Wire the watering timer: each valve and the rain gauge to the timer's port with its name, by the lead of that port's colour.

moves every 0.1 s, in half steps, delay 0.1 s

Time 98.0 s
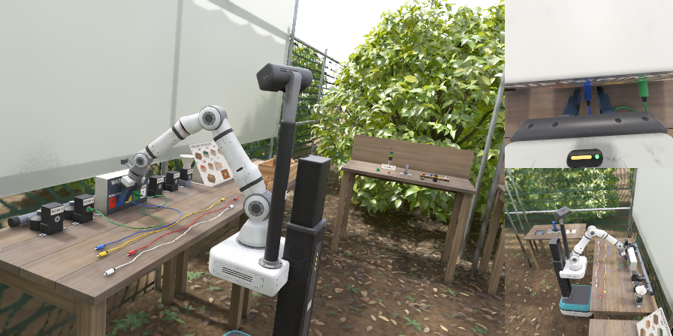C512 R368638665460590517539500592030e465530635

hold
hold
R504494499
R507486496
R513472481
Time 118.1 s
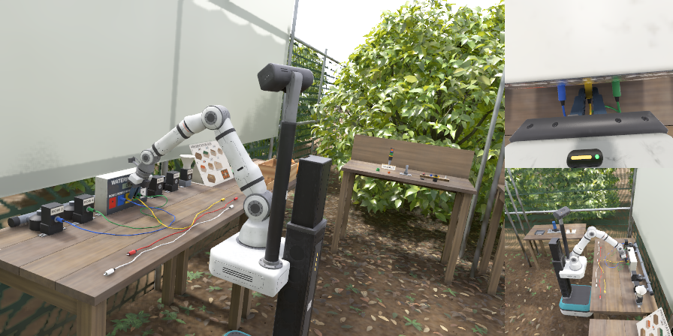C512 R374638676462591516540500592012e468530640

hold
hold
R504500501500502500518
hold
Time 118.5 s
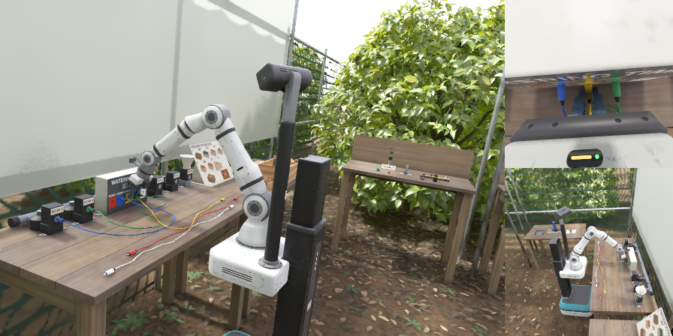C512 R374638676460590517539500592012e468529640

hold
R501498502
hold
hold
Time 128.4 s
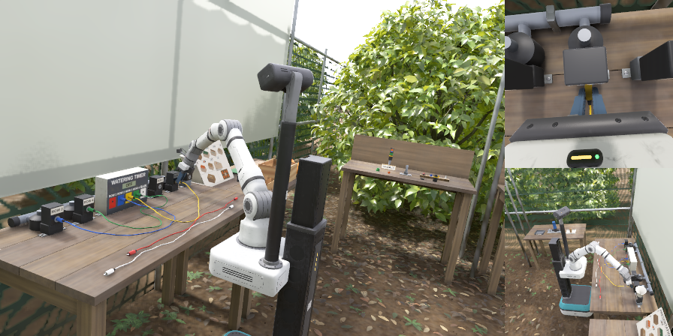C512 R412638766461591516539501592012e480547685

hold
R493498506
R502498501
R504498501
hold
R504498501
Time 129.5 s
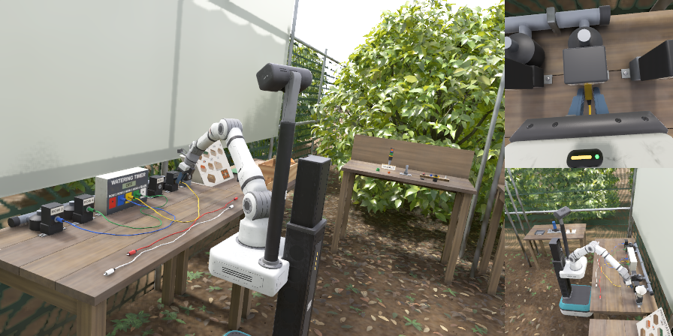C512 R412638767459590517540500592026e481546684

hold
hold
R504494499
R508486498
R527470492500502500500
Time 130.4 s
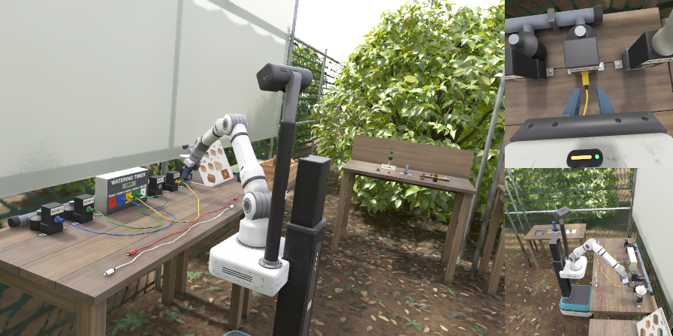C512 R424630764461590521548500588030e490535677

R594488486499556498500
R588494488500556500500
R584498489498558501500
R582500488498558499500
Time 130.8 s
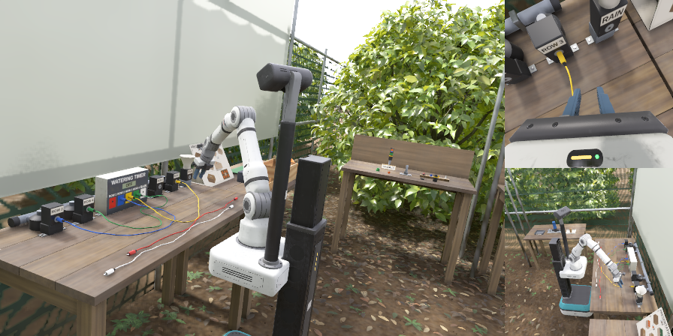C512 R443628761472590534578500563030e497527668

R580502488499558498500
R578502489499558498500
R580504488500560500500
R582506488500560500500
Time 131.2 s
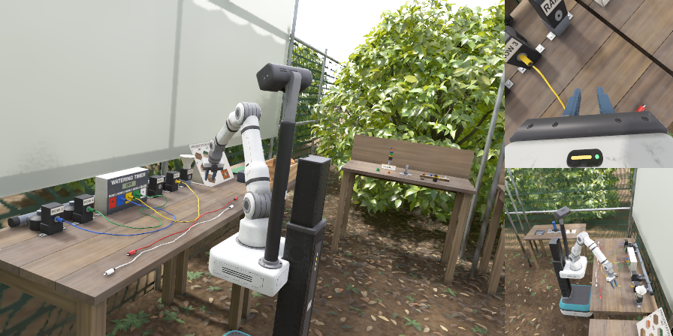C512 R459628759488590541596500527030e501524663

R584508487500558500500
R588510486498558499500
R590514486498556501500
R590518486500550500500
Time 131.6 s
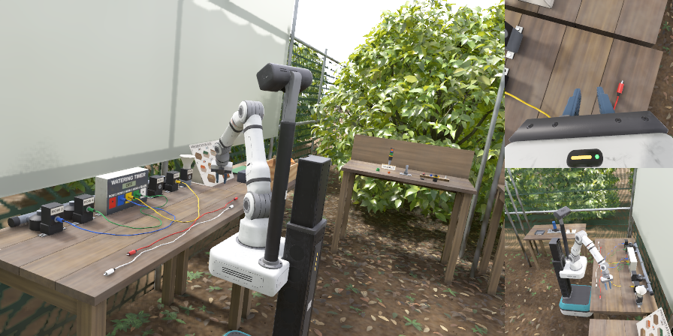C512 R477630757506591542599500486030e504522662

R583524483500542500500
R564530489499528498500
R542532494499514498500
R520524496
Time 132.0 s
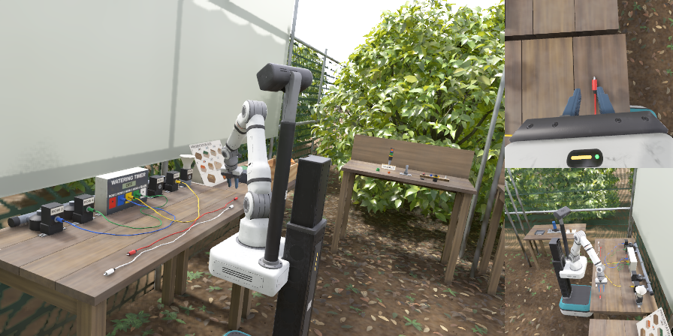C512 R492635754516591539592500462030e507522663

R508514498
hold
hold
hold
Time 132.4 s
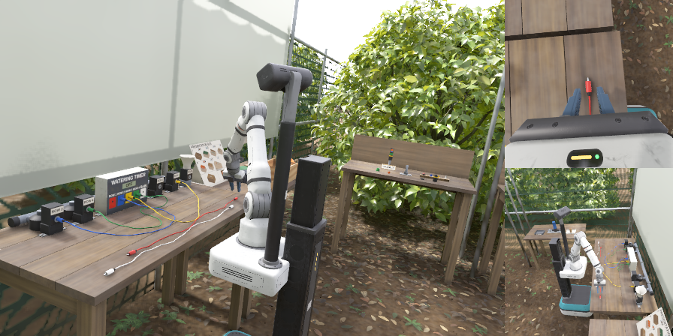C512 R494638754517591539592500461030e507523664

R501508504
R502520508
R503542511
R504556513
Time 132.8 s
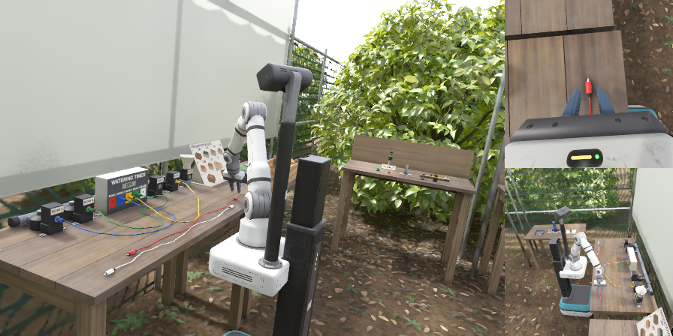C512 R494641755517591539592500461030e506525667

R503554511
R502542506
R501524502
R500514500
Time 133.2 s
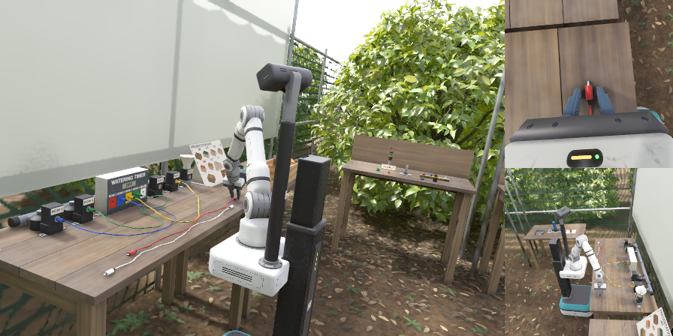C512 R494651757517591539592500461030e504529674

hold
hold
R500504500500502500470
hold
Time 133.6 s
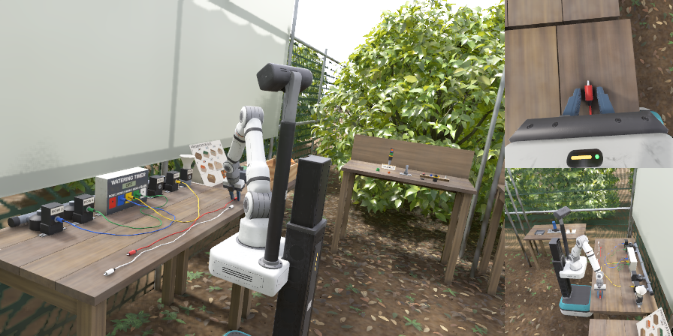C512 R494652757517590539592500460030e504529674

hold
hold
hold
hold
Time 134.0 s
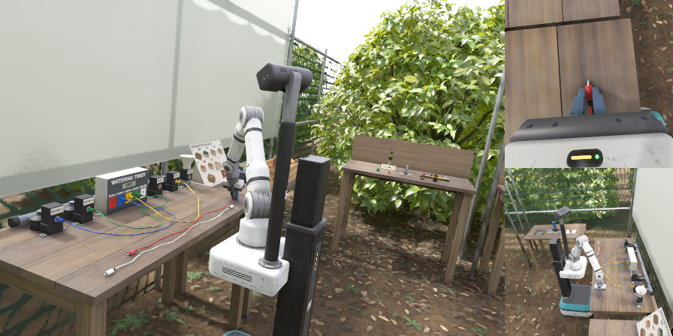C512 R494652757517590539592500460012e504529674

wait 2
R502496499
R501486498
R493458496
R480432489500496500500
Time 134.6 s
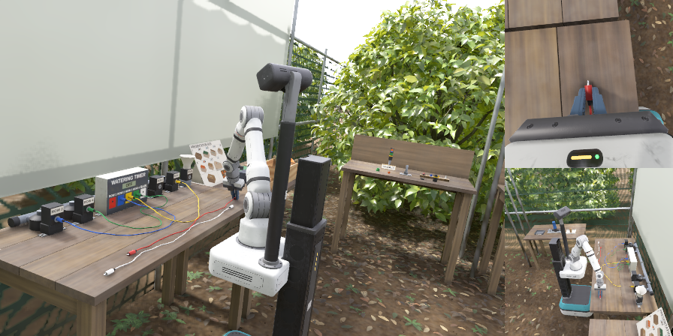C512 R494648757517590539592500460012e504527672

R452422479500480500500
R428428468498464501500
R411446462498454501500
R409462461500448500500
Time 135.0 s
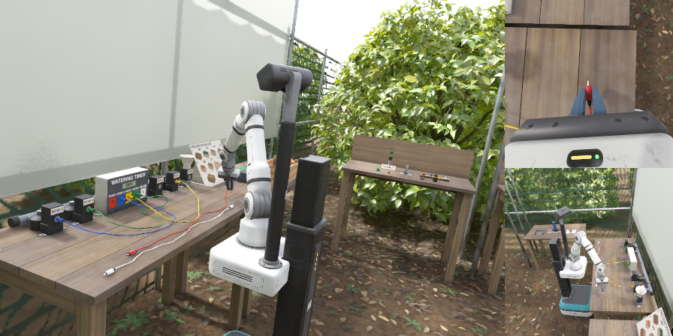C512 R481634751509591541598500480012e505521660

R409478463500444500500
R412484464500444500500
R415488467501444502500
R417494467498444501500
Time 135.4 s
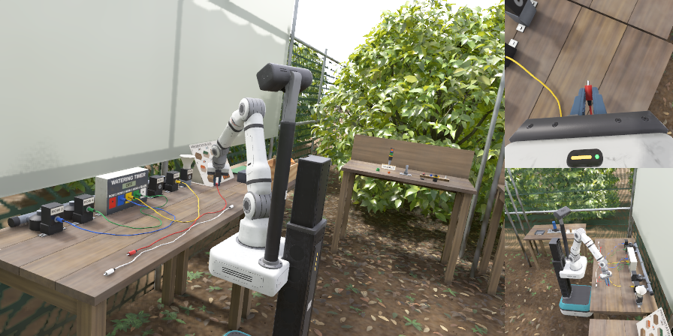C512 R463630743492590542598500519012e503519653

R417496467498442501500
R417498467500442500500
R415500467501442502500
R413504468501442502500
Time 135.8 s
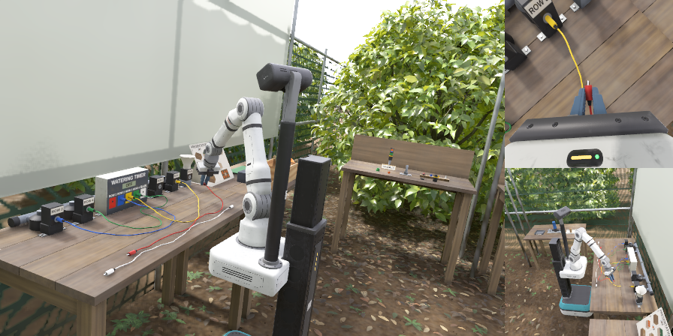C512 R446629736476590535583500556012e501519653

R409508469500442500500
R407512468500444500500
R401516469498448501500
R400522472498452501500
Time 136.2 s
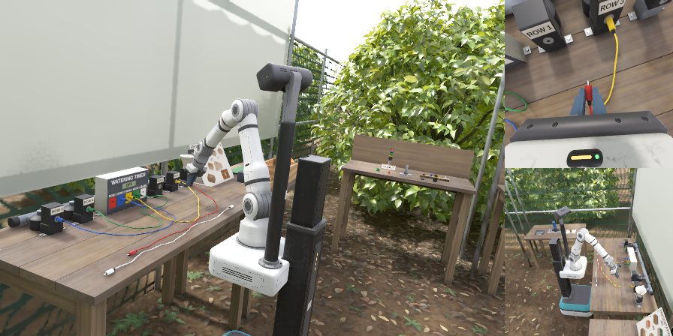C512 R427632729465591524555500583012e494522656

R402528479501466502500
R413528489501480502500
R433524499
R454516508500496500500
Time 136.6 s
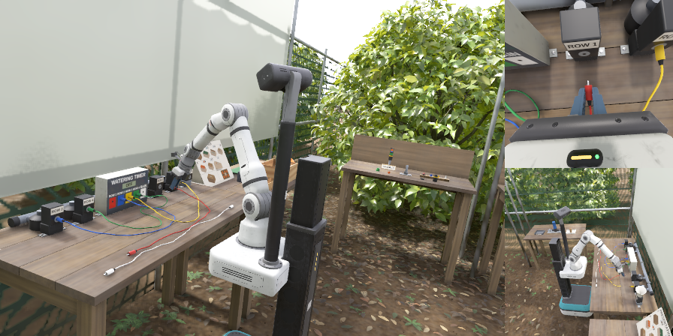C512 R409637726461591517540500592012e484528661

R475508508
R490502503
R498500501
R499500502
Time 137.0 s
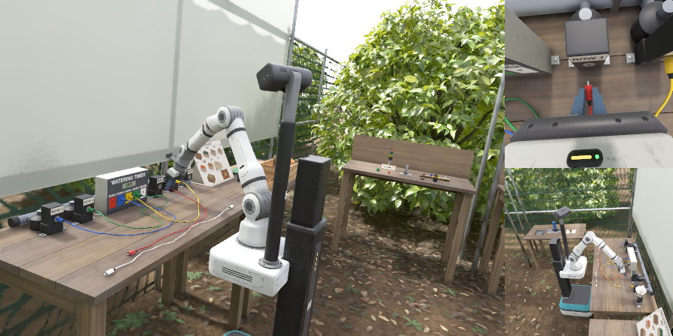C512 R405639727461590517539500592012e481530663

hold
hold
hold
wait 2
R492498507
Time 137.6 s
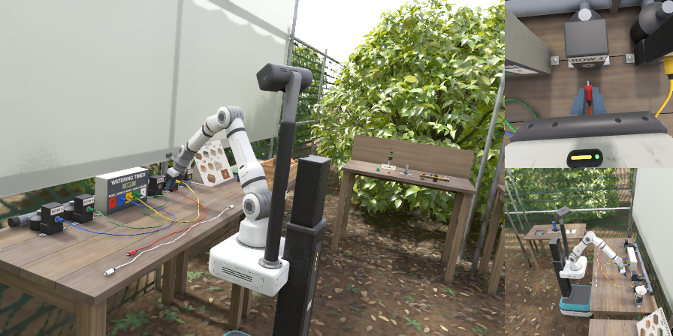C512 R405639728461590517539500592012e481530663

R482498516
R476500518
R477500515
R480498510
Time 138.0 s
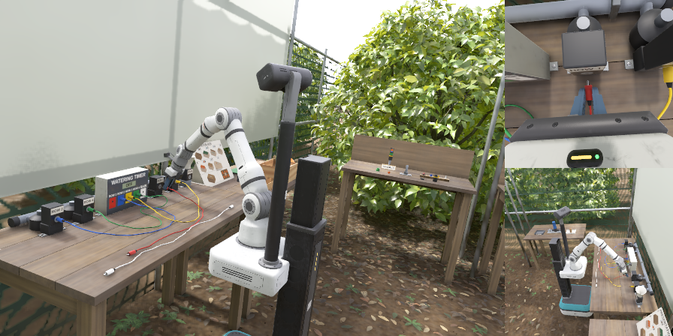C512 R401639730461591517539500592012e478533665

R484498509
R485498507
R485500507
R484500511
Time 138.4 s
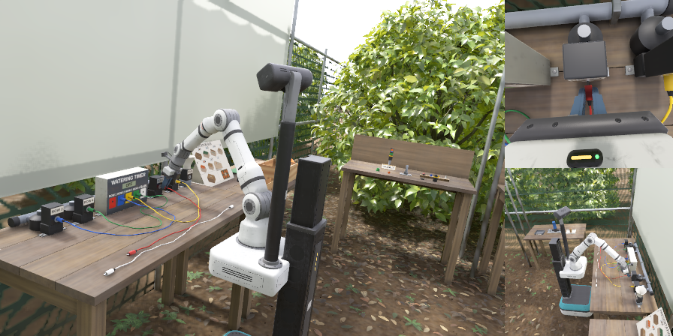C512 R398638731461591516539500592012e477535666

R484500511
R481500512502502501500
R479500513
hold
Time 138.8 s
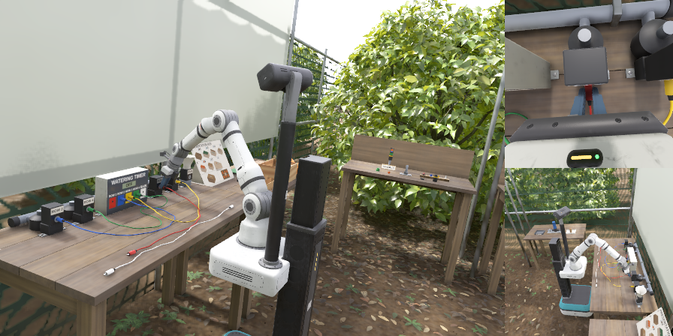C512 R397638732462591516539501592012e475536667

hold
R492500507
R503500503
R505500503
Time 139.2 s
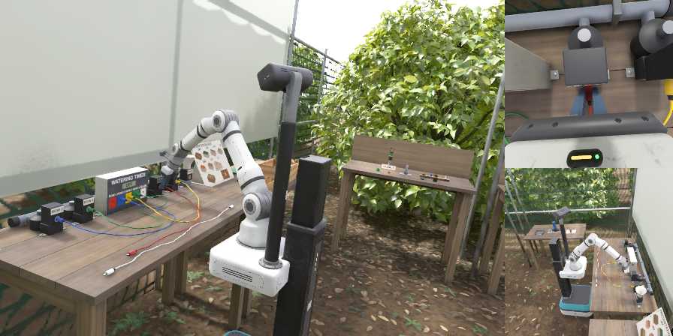C512 R397638732461591516539500592012e476535666

hold
hold
R505500503500502500518
hold
hold
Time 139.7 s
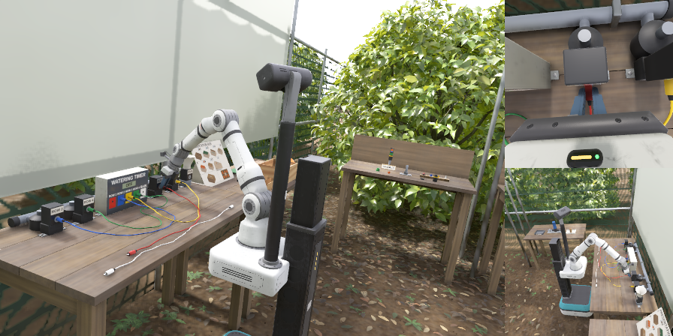C512 R397638732460590517540500592016e476535666

hold
hold
hold
hold
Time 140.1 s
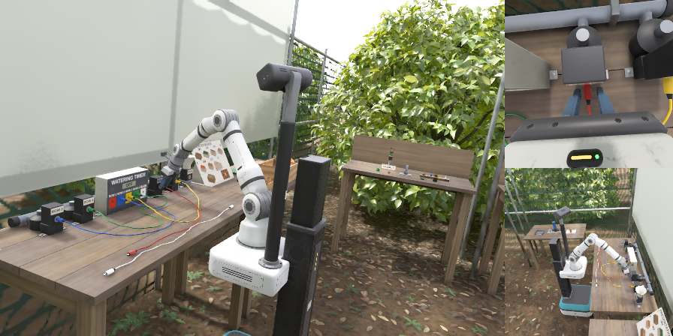C512 R397638732461590517540500592030e476535666

hold
R501494498
R504486493
R511472476
R519464451500498500500
R520464415500496500500
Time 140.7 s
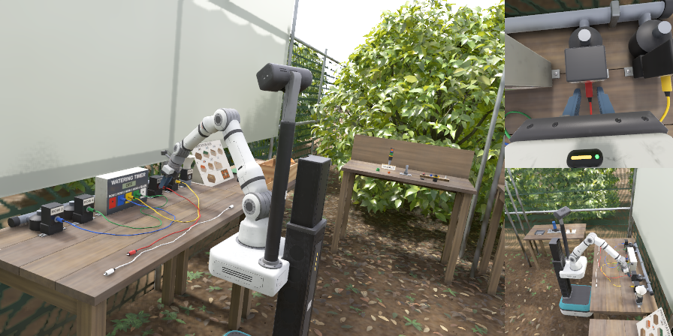C512 R399635729460590517540500592030e480531662

R518472386500492500500
R513480371500482500500
R512486365499474498500
R511490363499466498500
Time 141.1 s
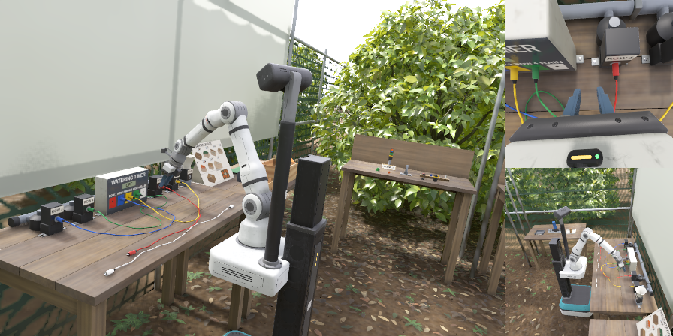C512 R402629706459590514532500595030e487522648

R509494364500464500500
R508496366498460501500
R508498366498458499500
R506500369498456499500
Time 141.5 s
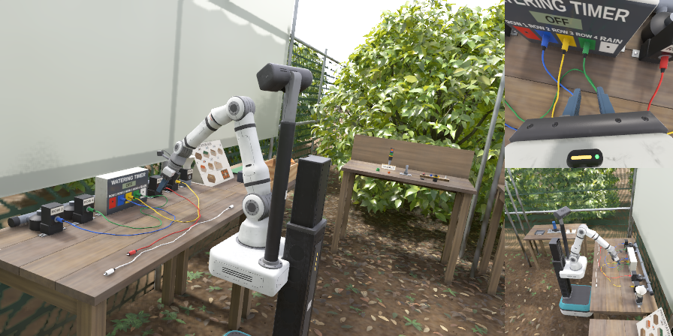C512 R404628678457590503506499600030e494517637

R506500369500454500500
R505500371498454501500
R505500371498452501500
R506502373498452499500
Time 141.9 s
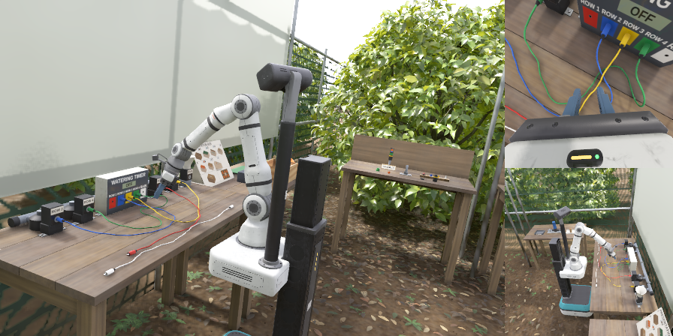C512 R406628652459590490475500597030e498515630

R506504373499452498500
R505504371500454500500
R505504371498454501500
R507504370498454501500
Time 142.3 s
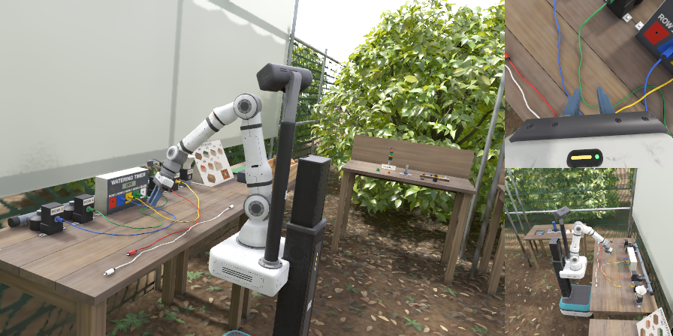C512 R408629626464591478445499584030e499514624

R504506369498456499500
R506508367500458500500
R505510365498460501500
R505512365498464501500
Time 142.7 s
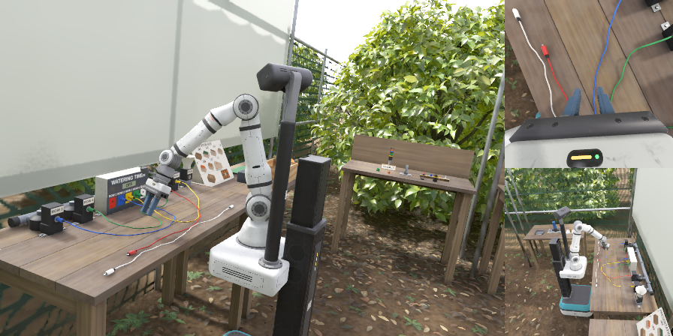C512 R410630599473591468423499564030e496515619

R504514367498468499500
R502516376500474500500
R503518393498482501500
R500522418498490501500
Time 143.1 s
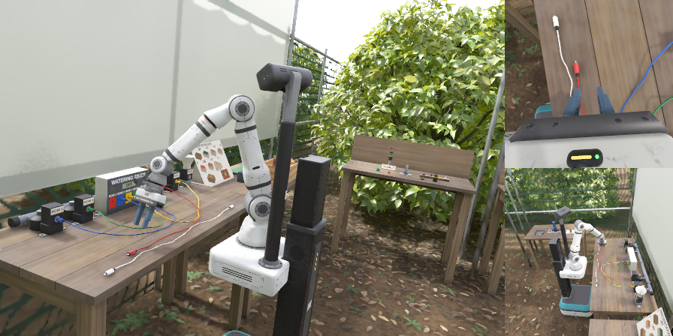C512 R412633573480591464411499547030e490517612

R498524446
R498518473
R499512490
hold
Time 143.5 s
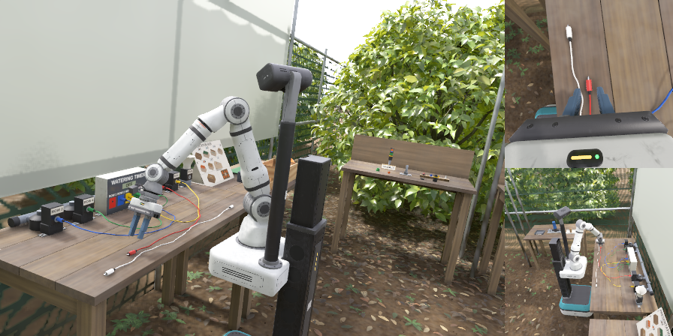C512 R412638563481591462410500544030e486519608

hold
hold
hold
R498508499
R493520496
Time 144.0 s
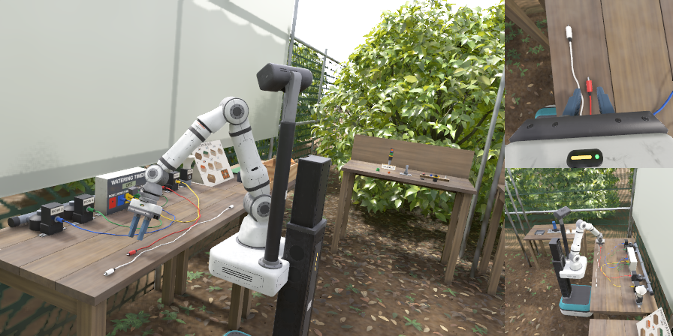C512 R412638563481591462410500544030e485519608

R487542491500502500500
R484556490
R489556493
R495542497
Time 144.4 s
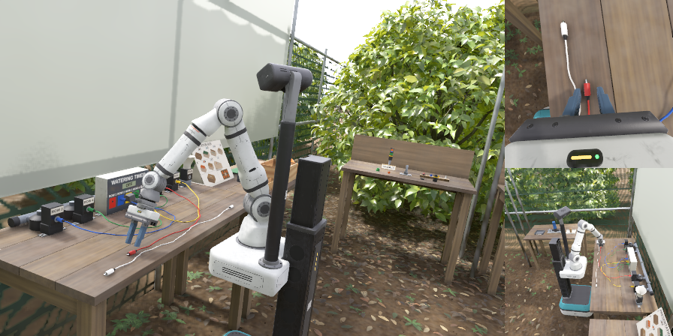C512 R409647562481591462411500545030e477523605

R500526500
R500512500
R500506500
hold
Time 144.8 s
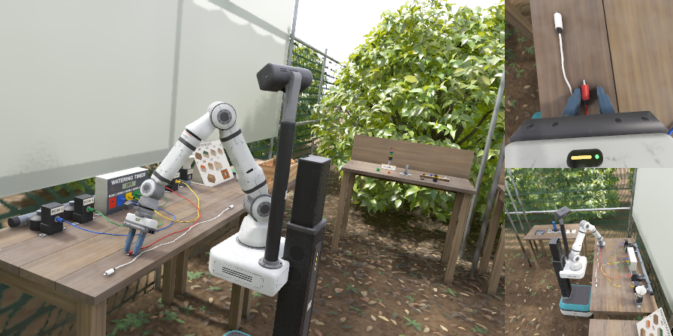C512 R409651561481591462411500545030e475525604

hold
R500506500500500500470
hold
hold
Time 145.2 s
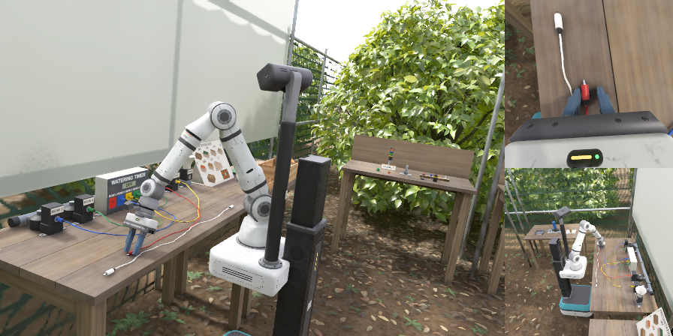C512 R409651561481590462411500545022e475525604

hold
hold
hold
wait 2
R496498501
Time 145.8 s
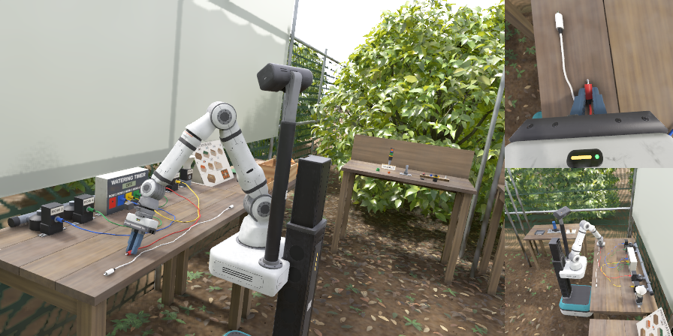C512 R409651561481590462411500545013e475525604

R497488503
R497460509
R496434520500504500500
R488422550500518500500
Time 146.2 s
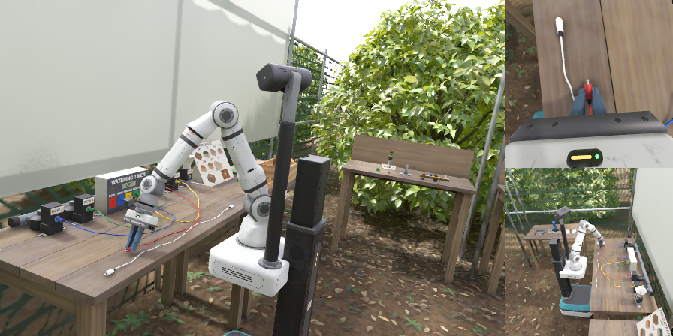C512 R408644563480590462411500546012e480522606

R477430578502532499500
R472446594502544499500
R471462597500550500500
R472476594500554500500
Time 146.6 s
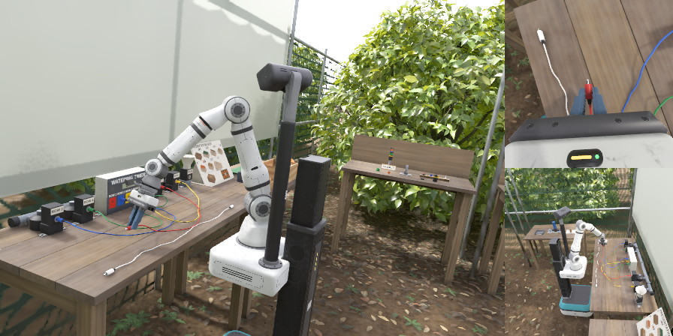C512 R403632580471591469427500568012e489517614

R471482592500554500500
R470488588502556499500
R470492586502556499500
R472496586500556500500
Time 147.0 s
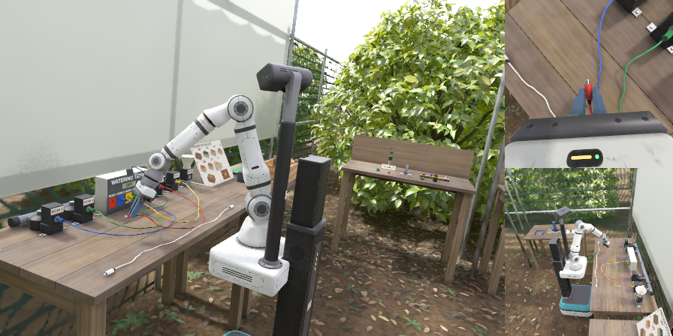C512 R397630599462591482459500591012e491516617

R472500588500556500500
R470502588502556499500
R468504589502556501500
R465508592501556502500
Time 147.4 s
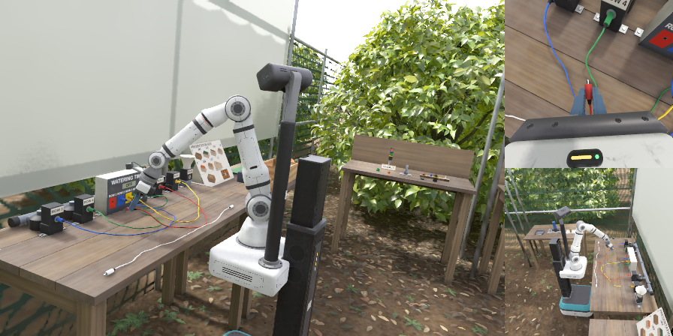C512 R390630617458591499497500600013e488517620

R464512594500554500500
R459516598500550500500
R456522597502546499500
R453528587502532499500
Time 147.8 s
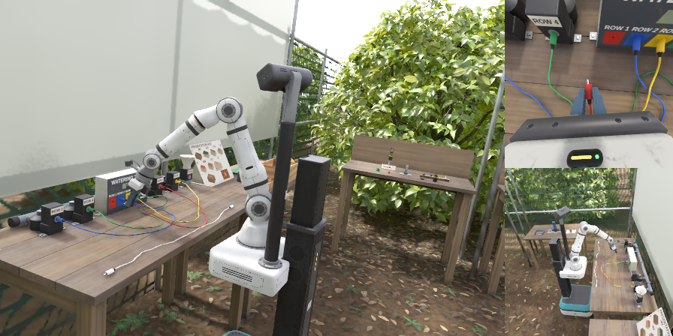C512 R382633636460591513532500595013e479521624

R450528571501518502500
R456524549501508502500
R466516531
R479508515
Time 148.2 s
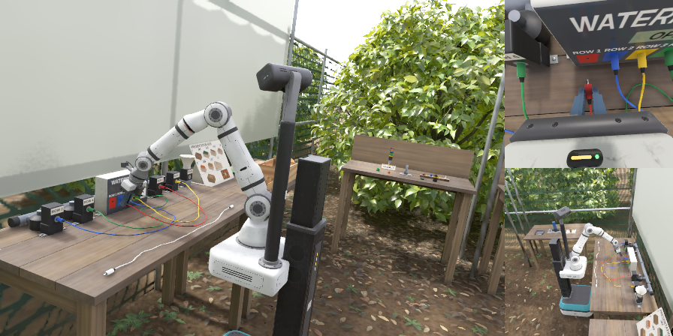C512 R373638648461590517540500592013e469527628

R491502505
R496498501
hold
hold
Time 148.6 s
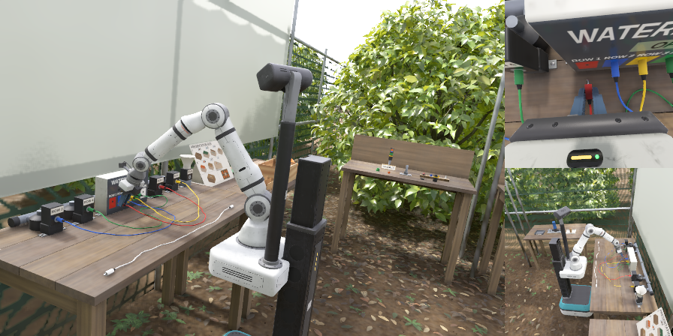C512 R371639648461590517540500592013e468527628

hold
R489500505
R479500513
R476500516
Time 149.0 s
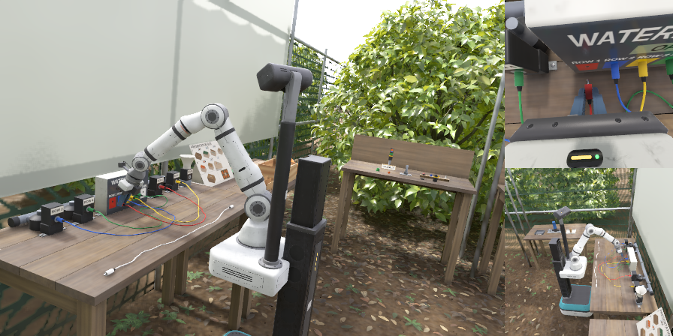C512 R369639649461590517539500592013e466528629

R479500513501500502500
R481498508
R483498507
R485498507
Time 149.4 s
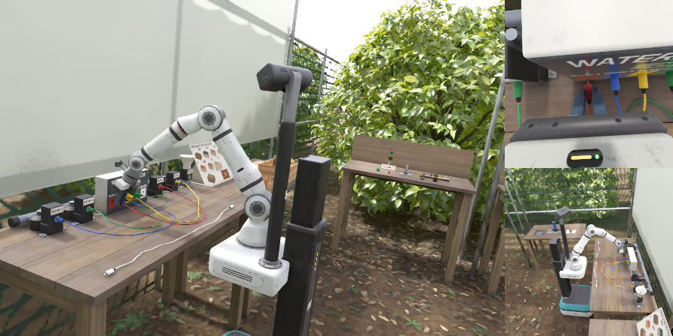C512 R365639652460590517539500592013e464530630

R485500507
R484500509
R482500510
R478500511
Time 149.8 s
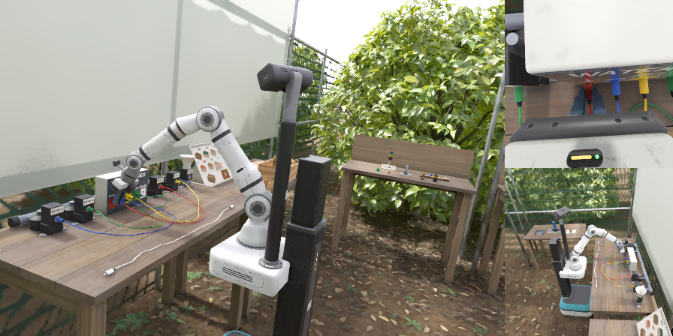C512 R363638652461590517539500592013e462532630

R480500510
R480500510
hold
hold
R492502507
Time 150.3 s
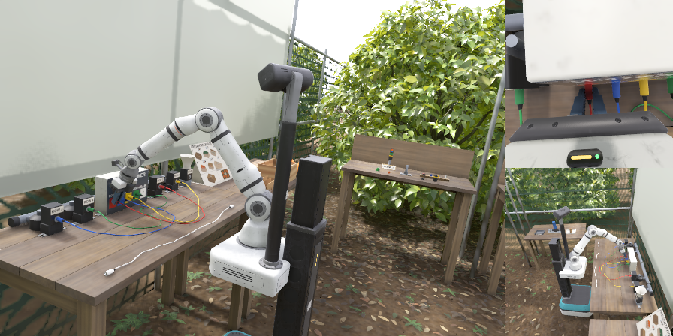C512 R363638652462591516540500592012e461532631

R501502502
R502502501
hold
R502500501
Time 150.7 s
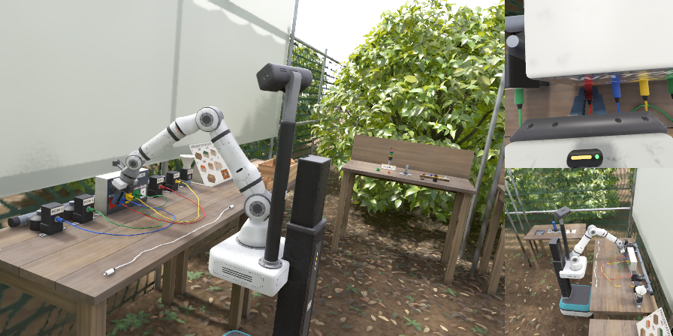C512 R363638652460590517539500592012e462531630

hold
R502500501500500500518
hold
hold
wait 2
